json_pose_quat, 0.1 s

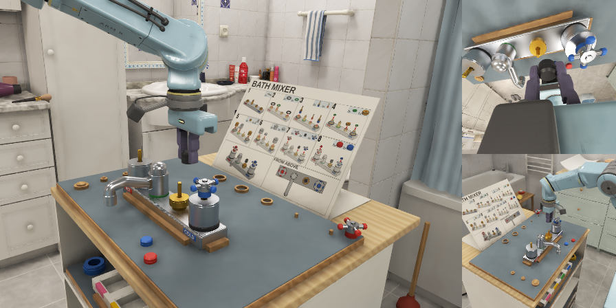R 571 12 965, 1 0 -100, -2 -100 0, 24. Base. Camera 188 -541 1179, 64 70 -30, 75 -66 4
{"arm": {"position": [0.571, 0.012, 0.965], "rotation": [0.001, 1.000, -0.012, 0.003], "gripper": 0.024}, "base": [0.000, 0.000, 0.000]}

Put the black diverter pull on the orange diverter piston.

{"arm": {"position": [0.564, 0.027, 0.947], "rotation": [-0.003, 1.000, 0.000, 0.001], "gripper": 0.000}}
